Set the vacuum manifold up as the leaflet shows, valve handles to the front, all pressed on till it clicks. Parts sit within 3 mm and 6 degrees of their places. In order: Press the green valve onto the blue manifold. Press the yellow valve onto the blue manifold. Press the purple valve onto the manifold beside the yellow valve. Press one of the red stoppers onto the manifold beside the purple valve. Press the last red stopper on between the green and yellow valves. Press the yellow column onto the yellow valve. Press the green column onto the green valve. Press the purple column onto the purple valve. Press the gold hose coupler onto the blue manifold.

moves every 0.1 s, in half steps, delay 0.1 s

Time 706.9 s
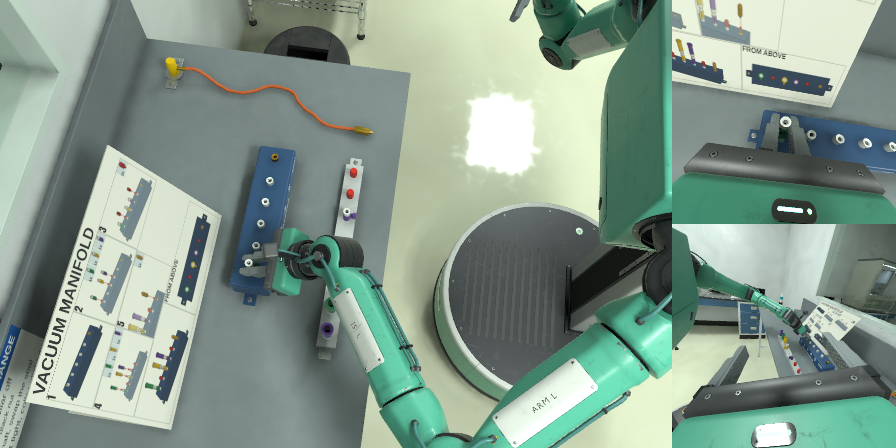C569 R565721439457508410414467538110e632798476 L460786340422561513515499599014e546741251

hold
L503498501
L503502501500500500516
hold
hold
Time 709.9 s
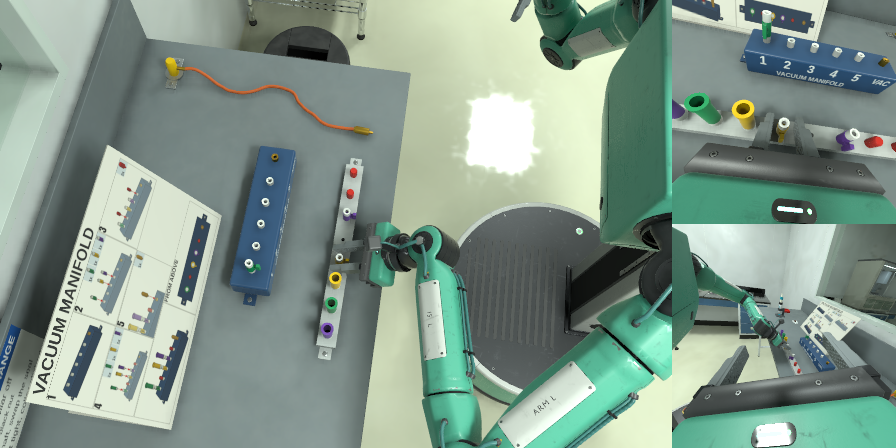C569 R566721439457508410414467538110e632798476 L502796347421560512515499599030e553751248

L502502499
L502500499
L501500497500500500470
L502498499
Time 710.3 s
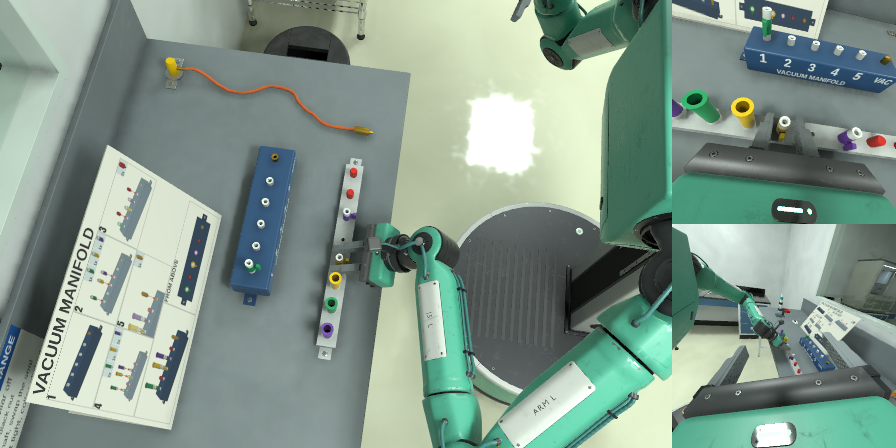C569 R566721439457508410414467538110e632798476 L502797347421560512515499599030e553751249

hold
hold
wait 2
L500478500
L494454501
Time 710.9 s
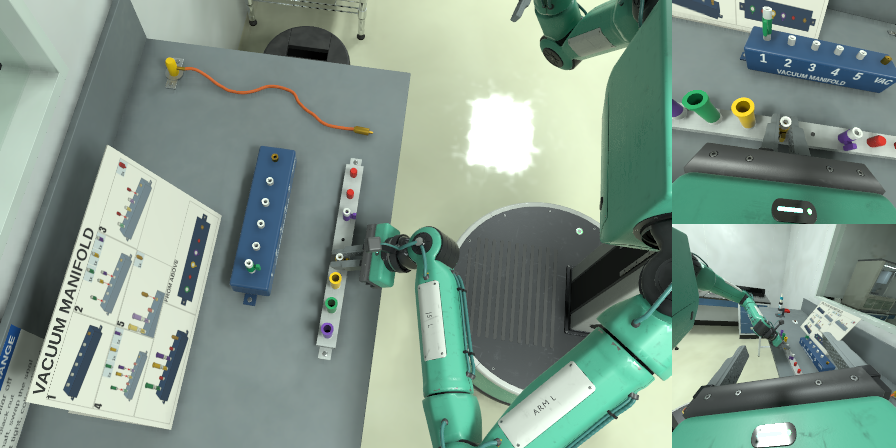C569 R566721439457508410414467538110e632798476 L502797347421561512515499599014e553751248

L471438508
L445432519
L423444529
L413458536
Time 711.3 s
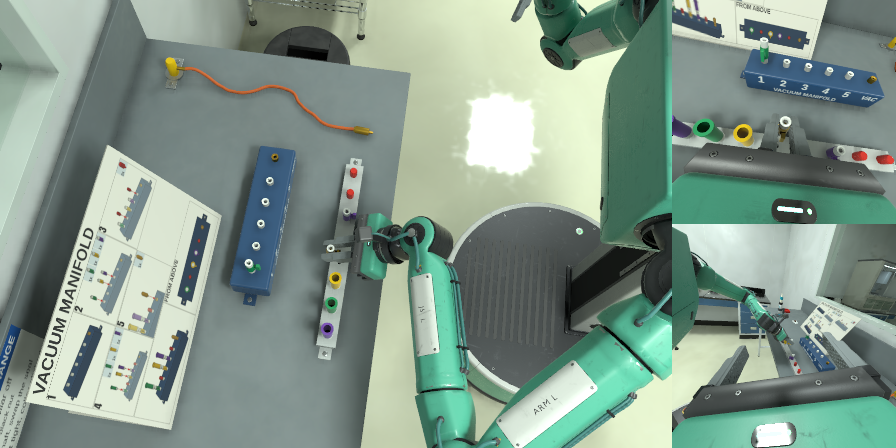C569 R566721439457508410414467538110e632798476 L496786349421560512515499599016e549746250

L408472540
L409480542
L416490539
L429496533
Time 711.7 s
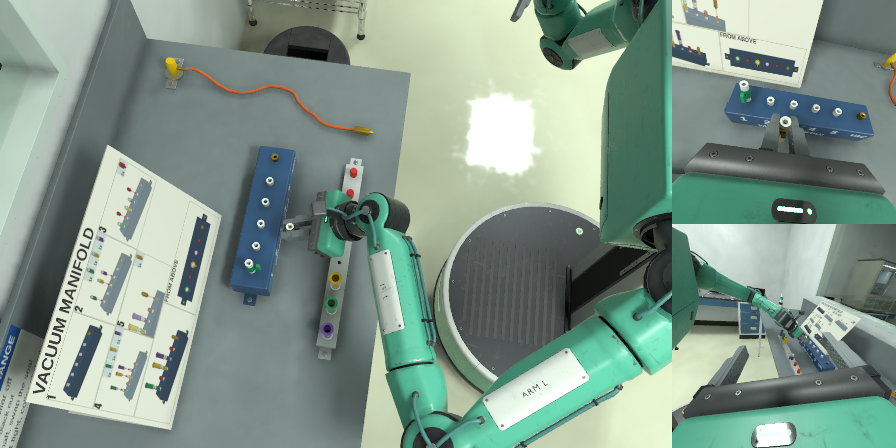C569 R566721439457508410414467538110e632798476 L477780357421561512515499599014e541743260

L448502525
L465504515
L485502506
L496498502
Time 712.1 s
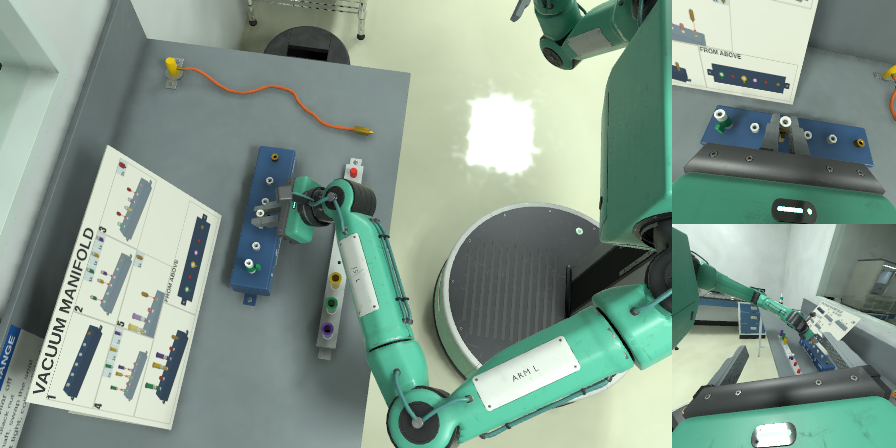C569 R566721439457508410414467538110e632798476 L464780362421561512515499599014e537742267

hold
hold
L502508499
L502516499
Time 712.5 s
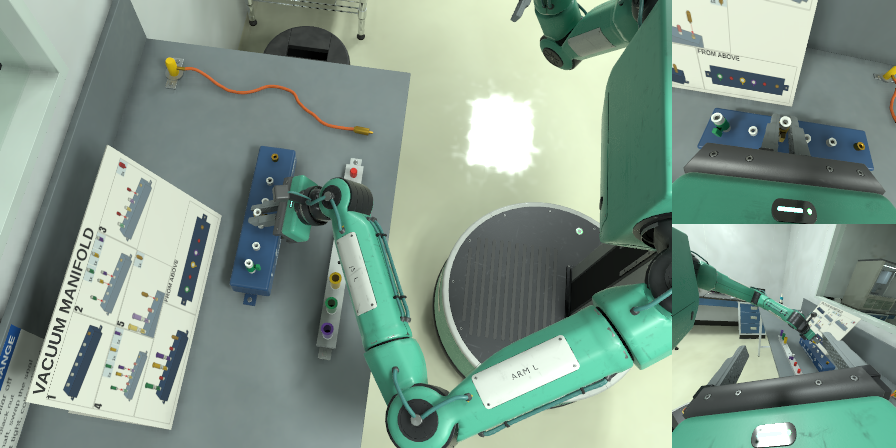C569 R566721439457508410414467538110e632798476 L464780363421560512515499599014e537742268

L502520499
L502520499
L502524499
L500528500
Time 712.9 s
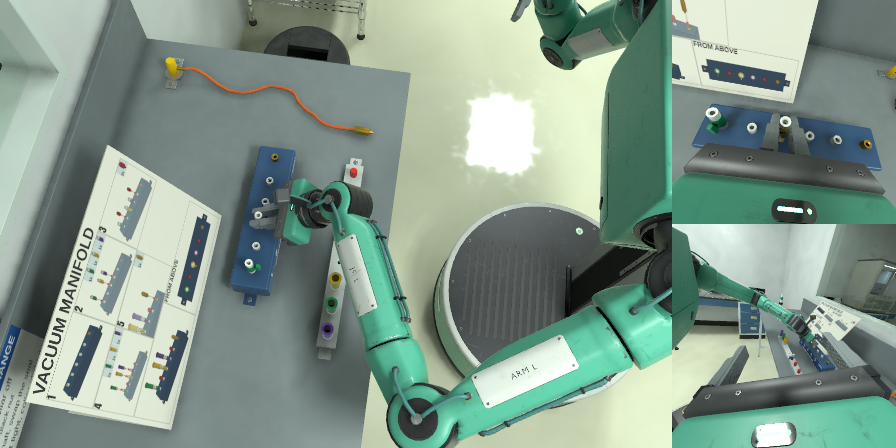C569 R566721439457508410414467538110e632798476 L464784363421560512515499599014e537744268

L498534501
L498540501
L498542501
L497538499e500504504
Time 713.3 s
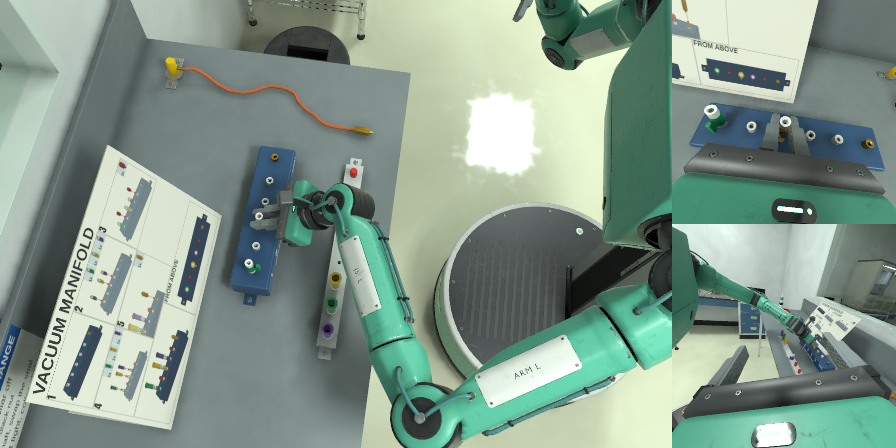C569 R566721439457508410414467538110e632798475 L464785363420558512515499599014e538746269

L500514500
L502496499
L502492499500500496500
hold
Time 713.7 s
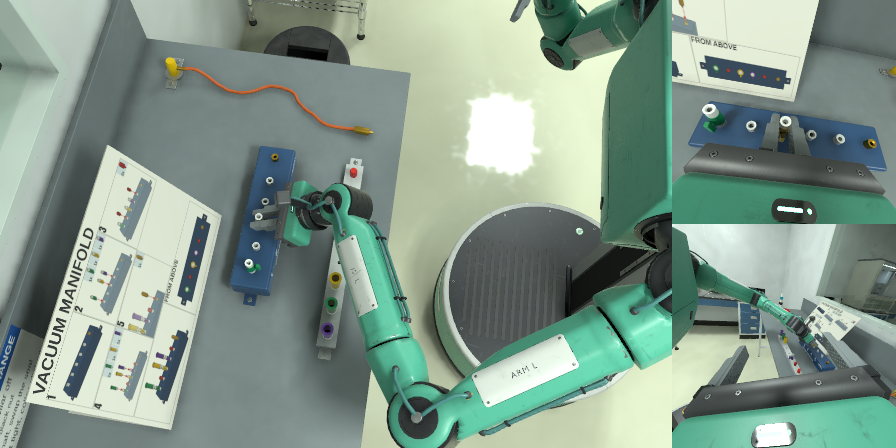C569 R565721439457508410414467538110e632798475 L464786363421561512515499599014e537745269

hold
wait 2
L503496501
L503500501501500502516
hold
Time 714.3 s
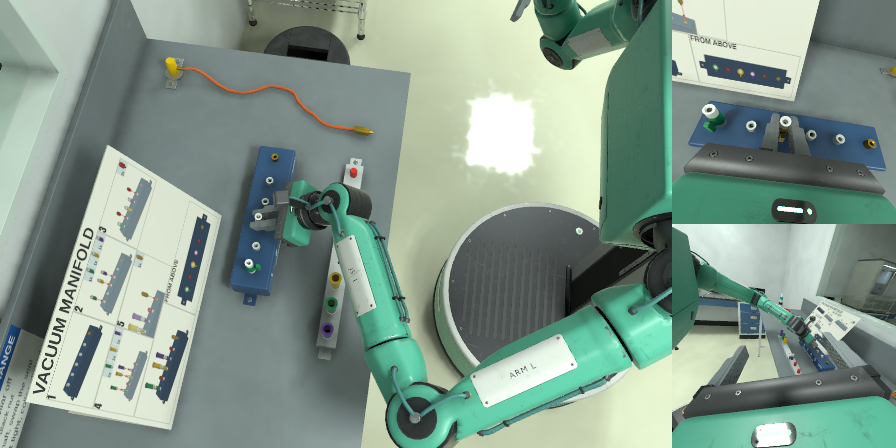C569 R566721439457508410414467538110e632798476 L464786363422561512515499599014e537744268

L502502499
hold
hold
hold
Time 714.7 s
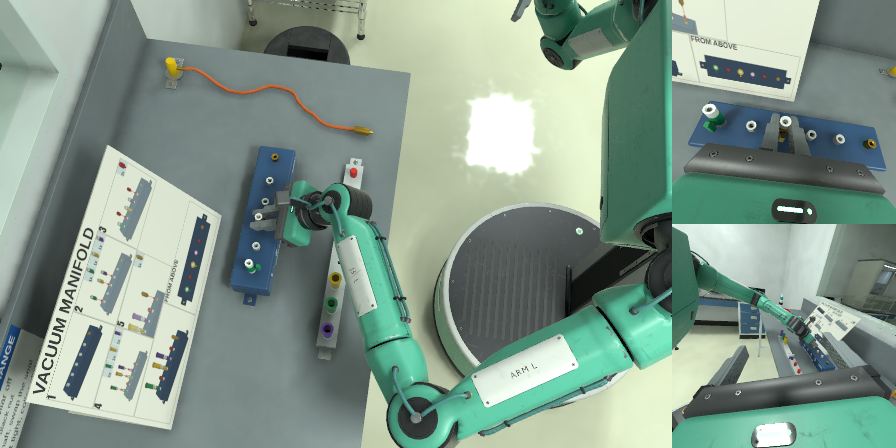C569 R566721439457508410414467538110e632798475 L464786363421560512515499599016e537744268

L504496498
L520484496
L541470493
L563462494
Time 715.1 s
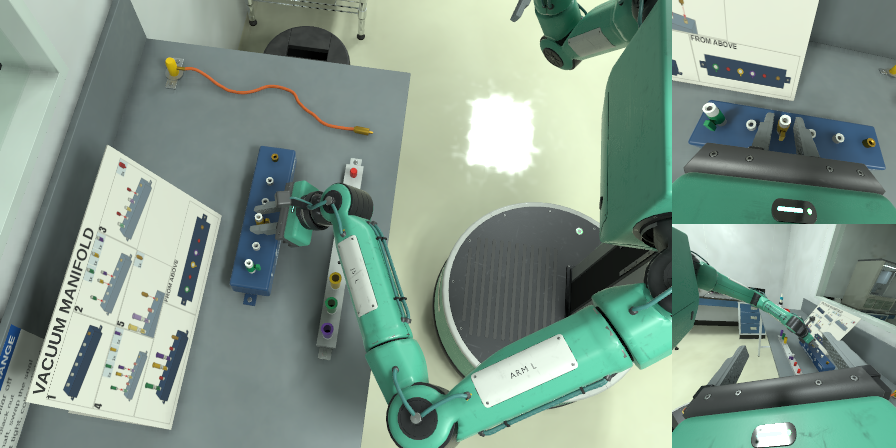C569 R566721439457508410414467538110e632798475 L465785363421560512515499599030e537744268

L580460498
L590472507
L596490515
L594514525
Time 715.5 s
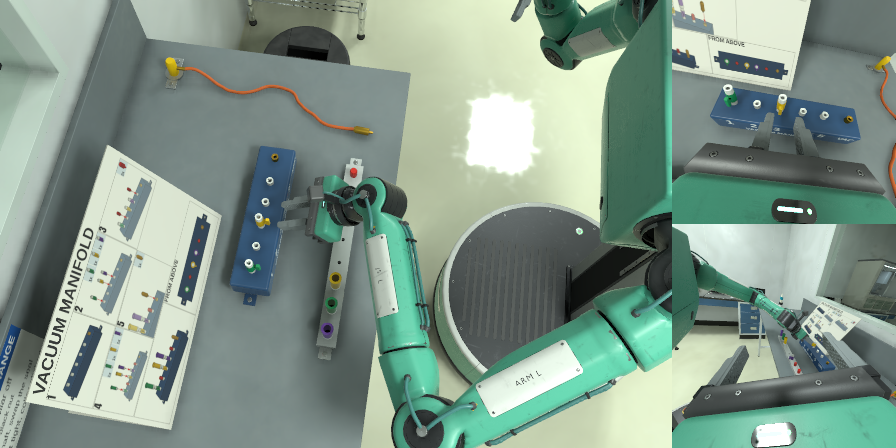C569 R566721439457508410414467538110e632798475 L480778362421560513515499599030e539743264

L587526530
L576532528
L562530523
L546524515
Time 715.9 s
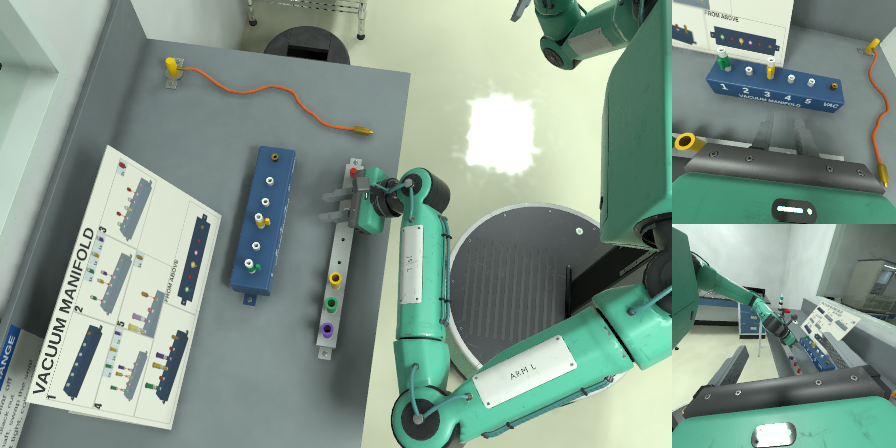C569 R566721439457508410414467538110e632798475 L498782368421560512515499599030e540750268

L533516510501500502500
L517508504
hold
hold
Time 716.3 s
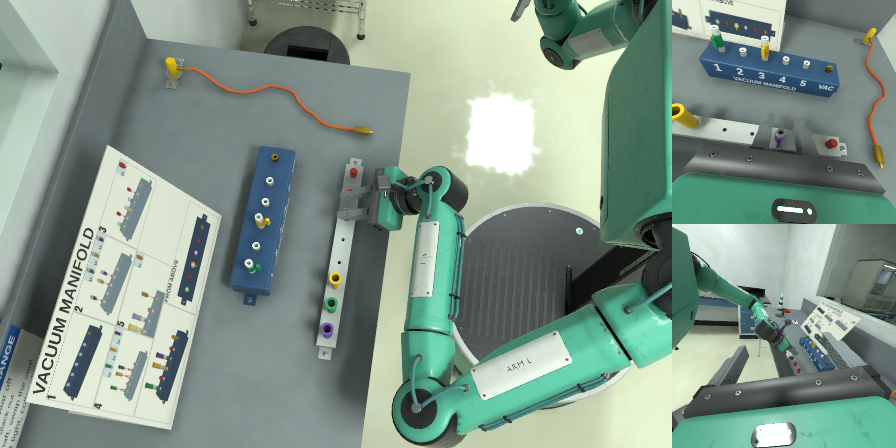C569 R566721439457508410414467538110e632798475 L505786371421560513515499599030e541754271

L501518497
L503536497
L504544498
L502538499
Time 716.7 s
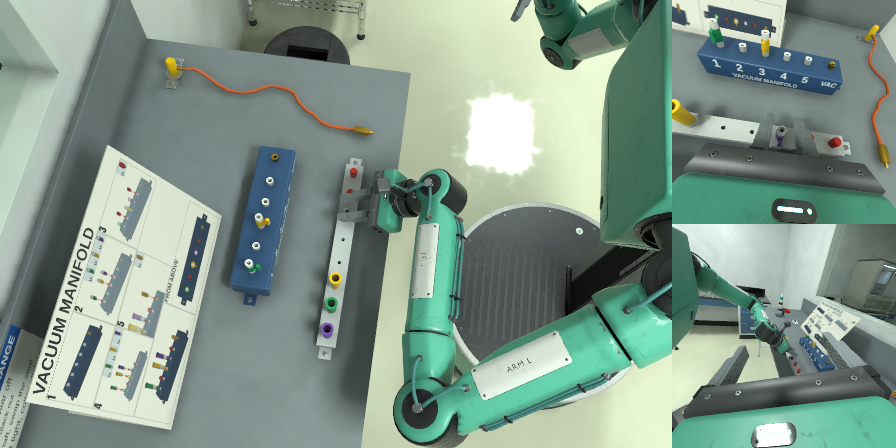C569 R566721439457508410414467538110e632798475 L505790370421560512514499599030e541755271

L502526499
L502516499
L502508499
hold
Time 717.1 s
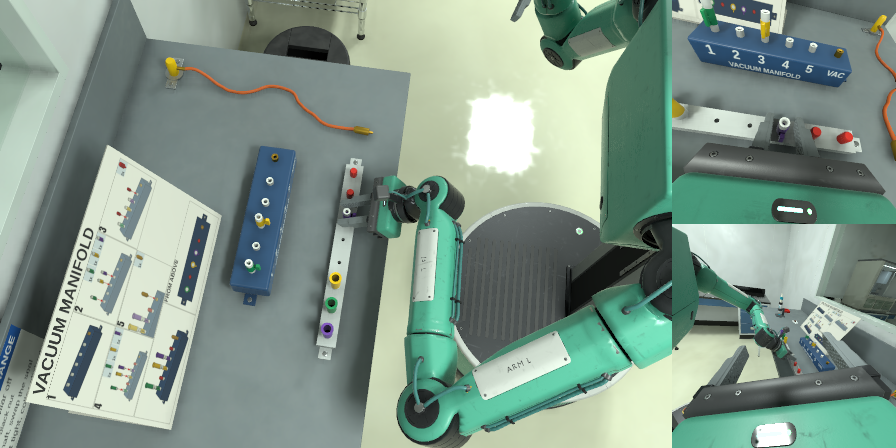C569 R566721439457508410414467538110e632798475 L505796371421560512515499599030e543758271

hold
L502498499500500500470
hold
hold
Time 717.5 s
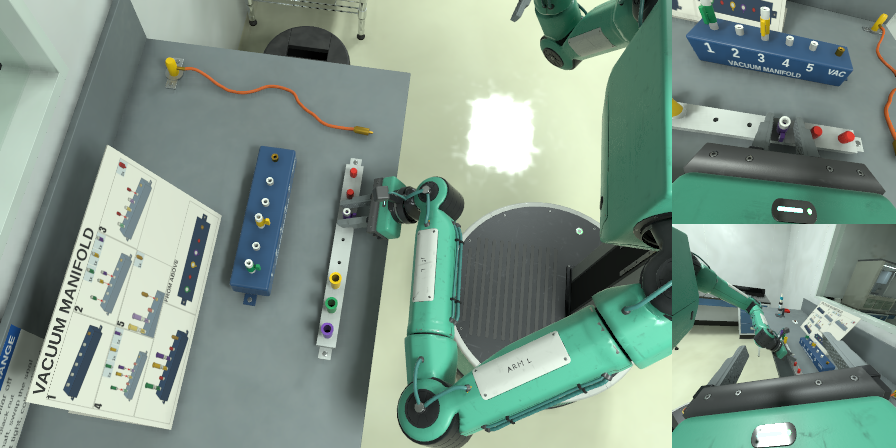C569 R566721439457508410414467538110e632798475 L505797371421560512515499599024e543758271

hold
hold
hold
L500478500
L496456500
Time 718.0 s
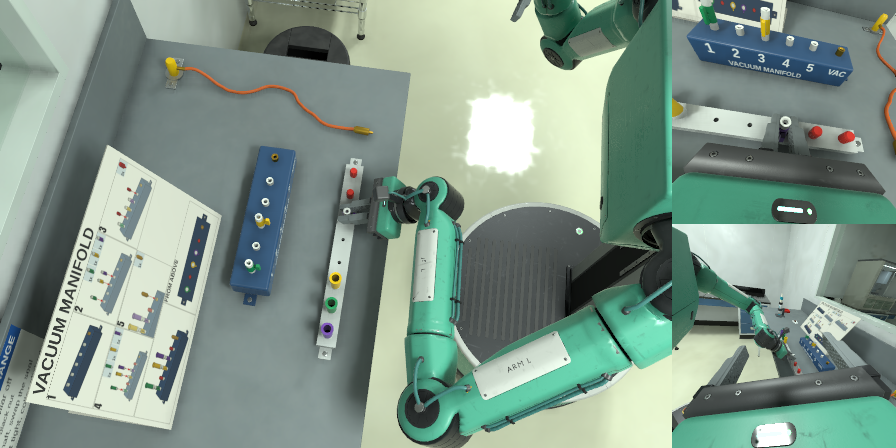C569 R566721439457508410414467538110e632798475 L505797370421560512514499599014e543758271

L472438501
L445434504
L420442507
L407456508
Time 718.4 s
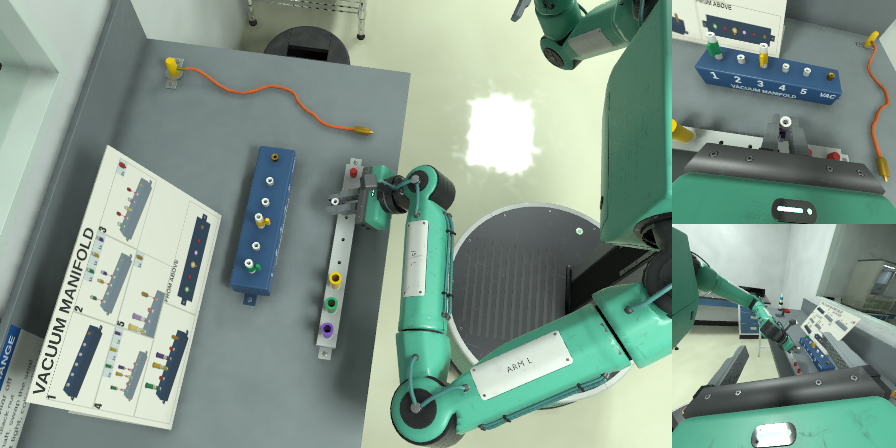C569 R566721439457508410414467538110e632798475 L497784371421560512515499599014e540753272

L403472507
L403482507
L409488507
L425496504
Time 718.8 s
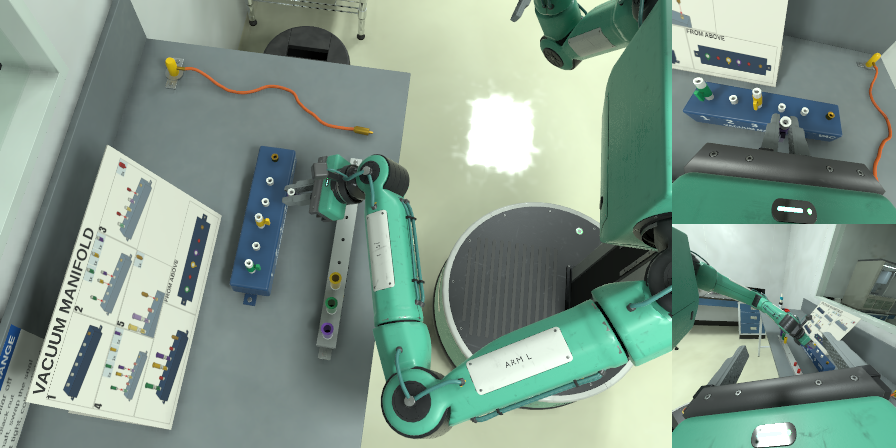C569 R566721439457508410414467538110e632798475 L477779373421560512514499599014e536746274

L444502502
L464502503
L483500501
hold
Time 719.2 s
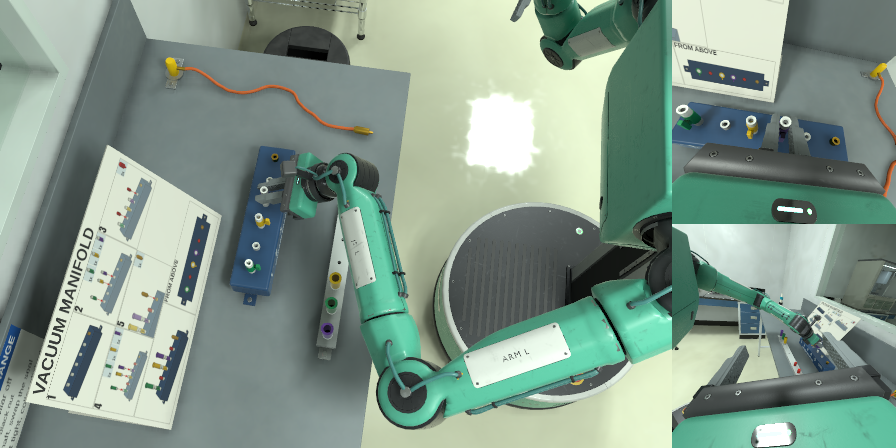C569 R566721439457508410414467538110e632798475 L466780374421560512515499599014e534744277

hold
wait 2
L501508497
L499516498
L500520500
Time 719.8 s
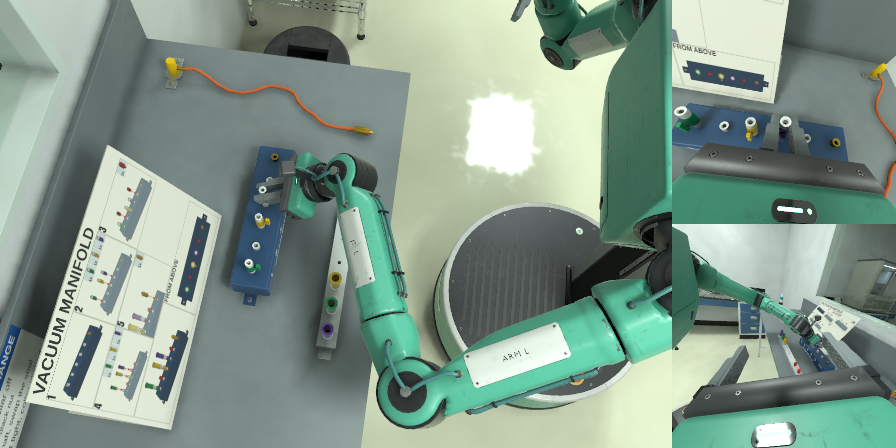C569 R566721439457508410414467538110e632798475 L465780374421560513515499599014e534745277

L502520499
L502524499
L500530500
L500534500499500498500
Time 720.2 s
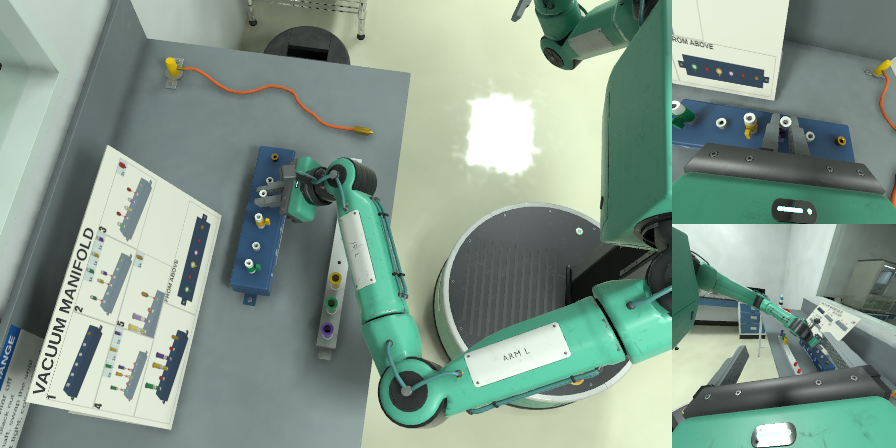C569 R566721439457508410414467538110e632798475 L465784374421559512515499599014e534746278

L498540501
L498534501
L499530498
L499514498
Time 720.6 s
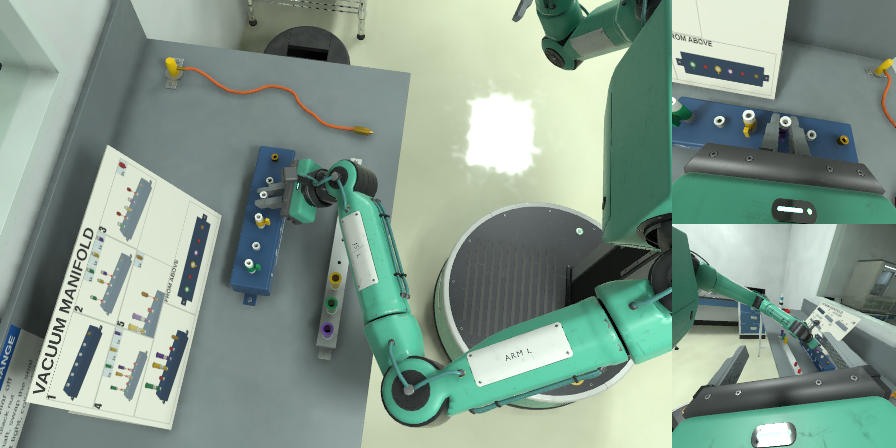C569 R566721439457508410414467538110e632798475 L465785374420558512514499599014e535748278

L502498499
L502494499
hold
hold
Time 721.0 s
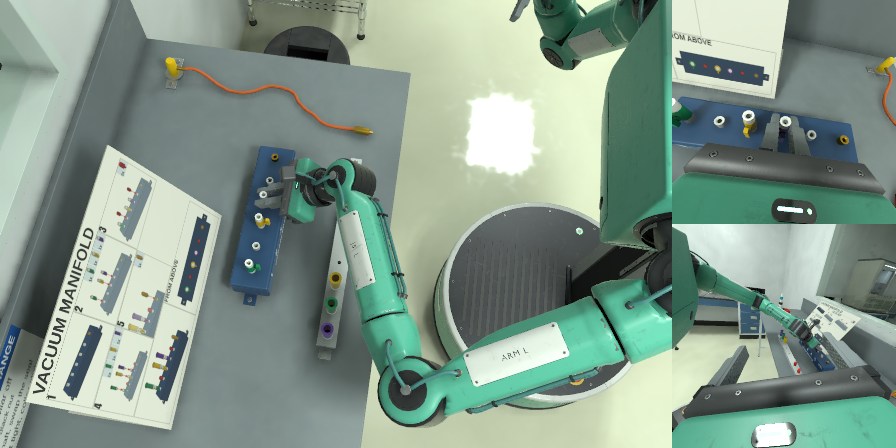C569 R565721439457508410414467538110e632798476 L465785374421560512514499599014e534747278

hold
hold
L502498499
L502500499500500500516
L502502499
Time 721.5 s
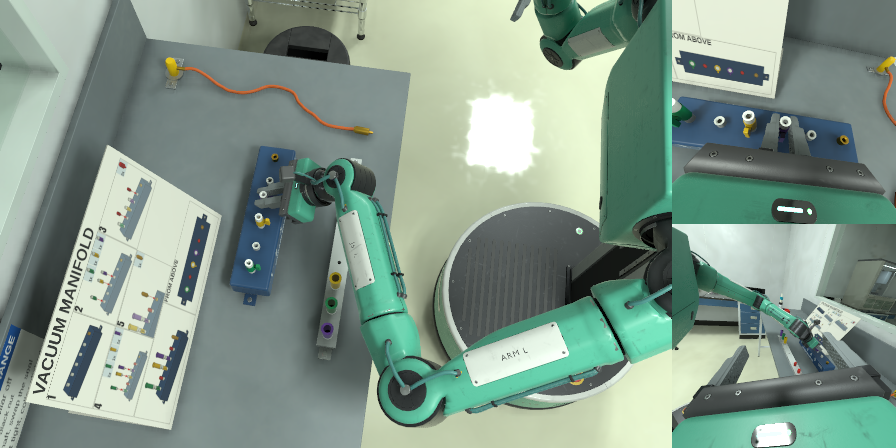C569 R566721439457508410414467538110e632798476 L465785374421560512514499599014e534747278

hold
hold
L506496498
L524482496e498490490
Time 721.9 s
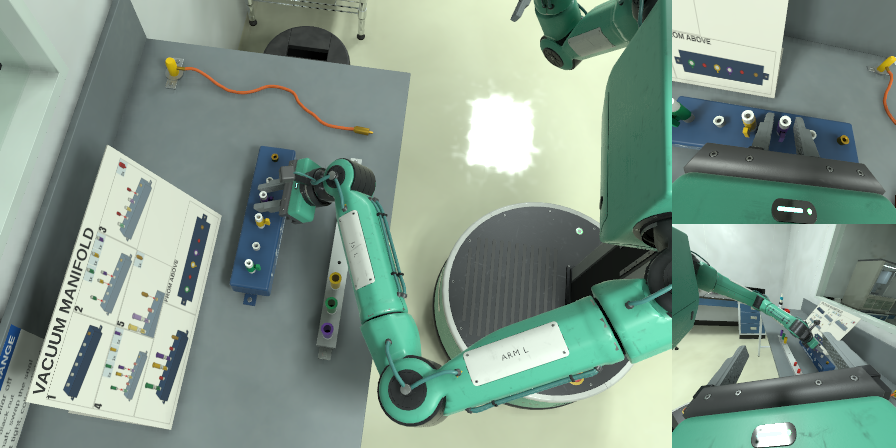C569 R566721439457508410414467538110e632798475 L465786374421561512514499599030e534747278

L550464494
L576450495501500502500
L592450501
L600466520
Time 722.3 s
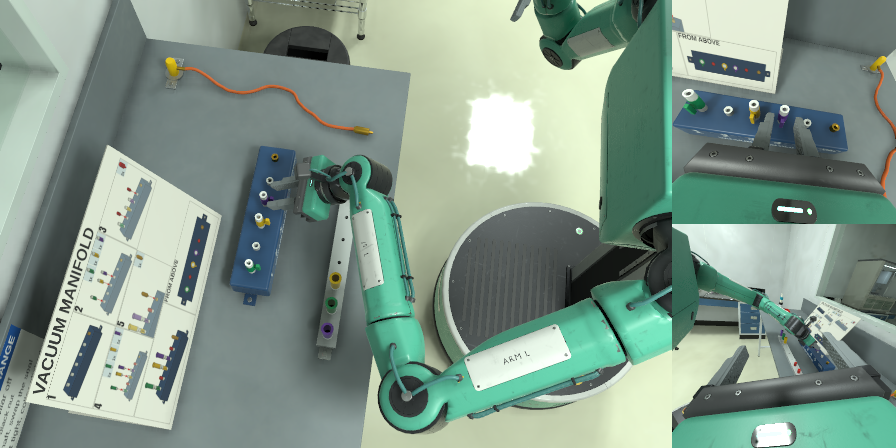C569 R566721439457508410414467538110e632798476 L474780373421560512515499599030e535745275

L600490539
L595516559498500501500
L586534567
L572542565501500502500
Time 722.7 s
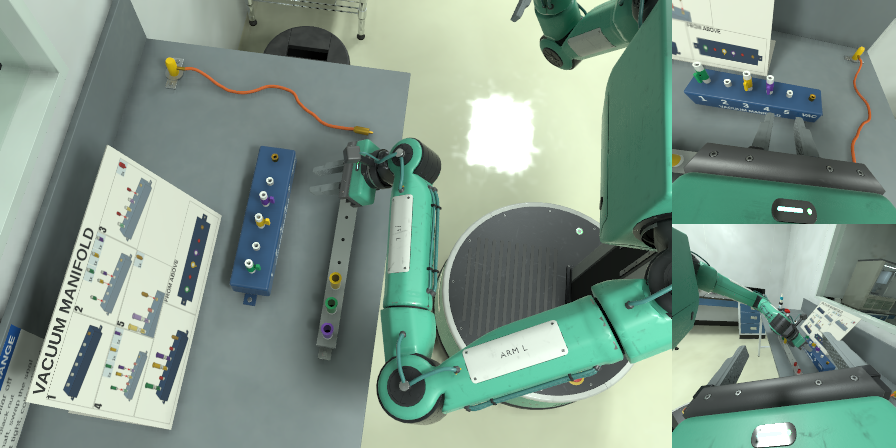C569 R566721439457508410414467538110e632798476 L494777381421560512515499599030e534748281

L559542555
L546534541
L533522525
L518510512
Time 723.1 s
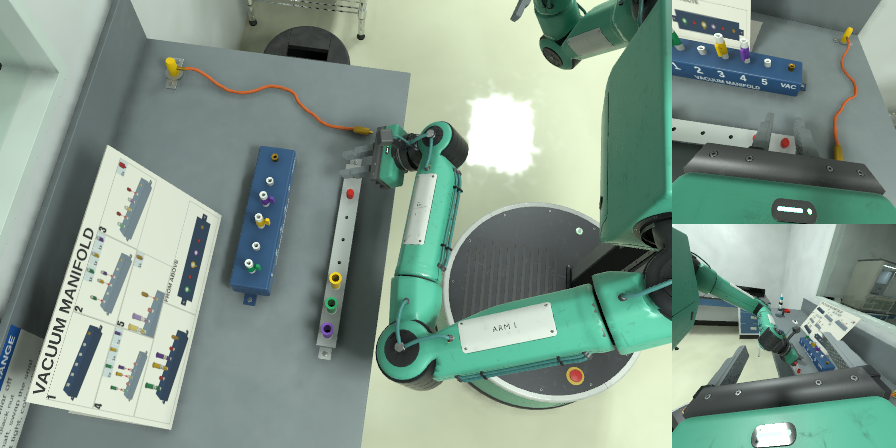C569 R566721439457508410414467538110e632798476 L507785393420559512515499599030e535756294

L507502501
hold
hold
hold
L501518497
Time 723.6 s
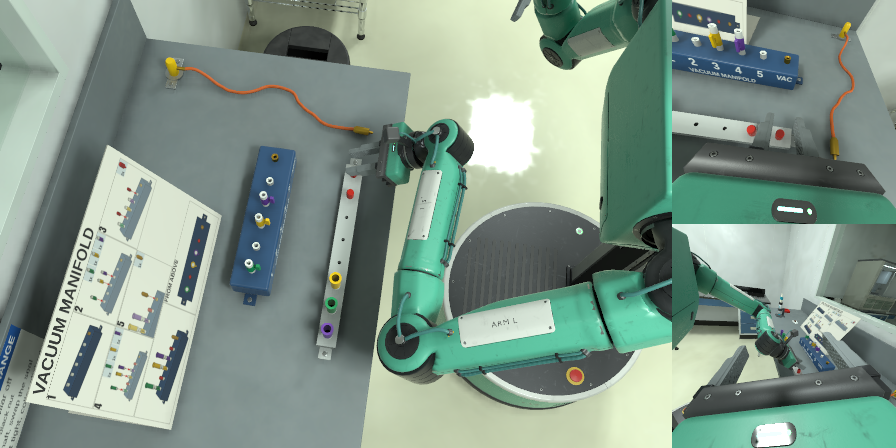C569 R566721439457508410414467538110e632798476 L509787394420559512515499599030e535757296

L501536497
L503544497
L504534498
L502526499
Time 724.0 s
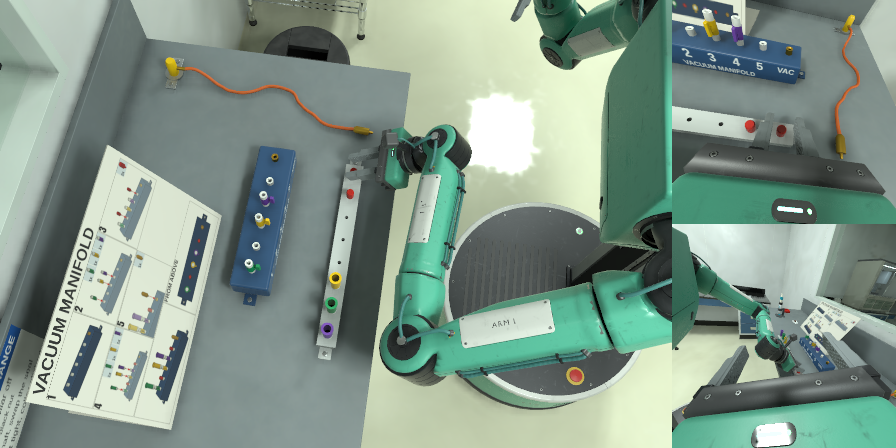C569 R566721439457508410414467538110e632798476 L509793394420559512515499599030e537760296

L502516499
hold
L501500497
L501498497500500500470
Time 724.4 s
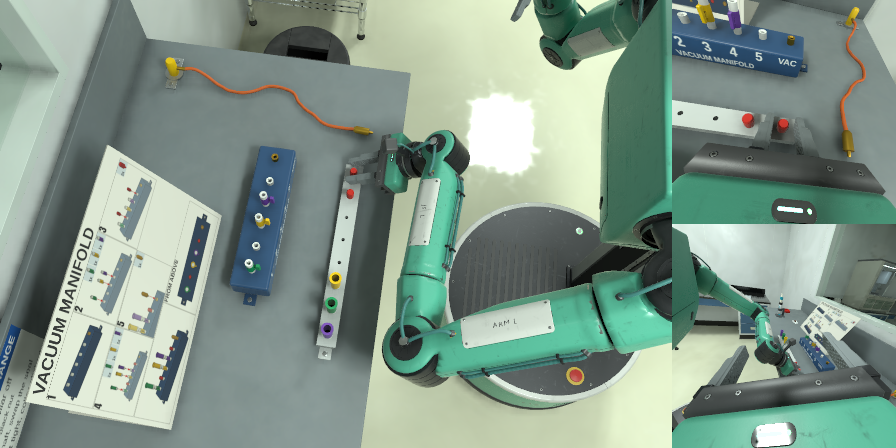C569 R566721439457508410414467538110e632798476 L509797394420559512515499599030e538761296

hold
hold
hold
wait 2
L499476498
